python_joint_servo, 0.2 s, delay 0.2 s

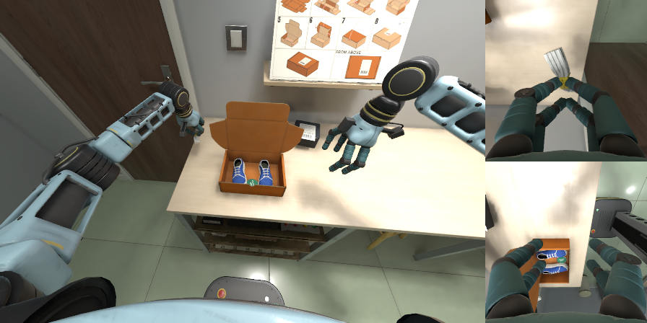R joints 89 60 -74 105 100 -97 -133, 460 -229 231, 0 17 -99, -100 0 0, 66, tips 19 -41 131, 19 41 131, -19 41 131, -19 -40 131. L joints 70 32 -61 62 57 -77 -66, 678 262 118, 38 0 -93, 0 100 0, 2, tips 18 6 131, 19 -12 132, -19 -5 132, -19 6 131. Torso joints 679. Base. Camera 131 7 575, 64 6 -76, 9 -100 0
right.servo_j([1.555, 1.041, -1.299, 1.839, 1.751, -1.696, -2.316])
right.gripper.move(0.066)
right.move_thumb(0.019, -0.041, 0.131)
right.move_index(0.019, 0.041, 0.131)
right.move_middle(-0.019, 0.041, 0.131)
right.move_ring(-0.019, -0.040, 0.131)
left.servo_j([1.219, 0.565, -1.056, 1.087, 1.001, -1.345, -1.145])
left.gripper.move(0.002)
left.move_thumb(0.018, 0.006, 0.131)
left.move_index(0.019, -0.012, 0.132)
left.move_middle(-0.019, -0.005, 0.132)
left.move_ring(-0.019, 0.006, 0.131)
torso.move(0.679)
base.move(0.000, 0.000, 0.000)

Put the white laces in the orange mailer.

right.servo_j([1.556, 1.042, -1.298, 1.843, 1.751, -1.696, -2.314])
right.move_thumb(0.019, -0.041, 0.130)
right.move_index(0.019, 0.042, 0.131)
right.move_ring(-0.019, -0.041, 0.131)
left.servo_j([1.136, 0.717, -1.041, 1.407, 1.001, -1.405, -0.998])
left.gripper.move(0.000)
left.move_thumb(0.018, -0.006, 0.126)
left.move_index(0.019, 0.007, 0.124)
left.move_middle(-0.019, 0.011, 0.123)
left.move_ring(-0.019, -0.011, 0.123)
